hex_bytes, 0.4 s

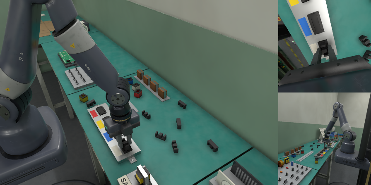R -78 579 511, 0 100 0, 87 0 50, 24. Base. Camera 618, -3 58 82, 100 5 0

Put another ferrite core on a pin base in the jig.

7ED81B68B802802818C86800800800
